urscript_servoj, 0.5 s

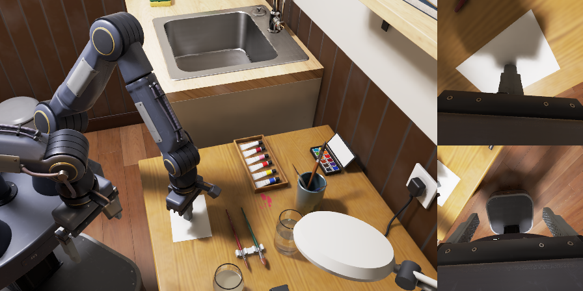R joints -40 26 -6 94 -15 72 39, 404 -28 224, 0 0 -100, 0 -100 0, 110. L joints -7 37 -12 108 -22 36 15, 441 228 13, 0 0 -100, 0 -100 0, 0. Torso joints 426. Camera 856 -296 897, -37 63 -68, 86 50 -1
servoj([-0.6896, 0.4535, -0.1121, 1.6424, -0.2546, 1.2568, 0.6879]) # right
rq_move(0) # right
servoj([-0.1142, 0.6435, -0.2149, 1.8908, -0.3862, 0.6326, 0.2592]) # left
rq_move(255) # left
set_torso([0.426])

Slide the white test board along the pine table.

servoj([-0.6892, 0.4538, -0.1119, 1.6399, -0.2538, 1.2590, 0.6869]) # right
servoj([-0.2203, 0.7916, -0.1794, 1.7076, -0.3418, 0.7082, 0.3599]) # left
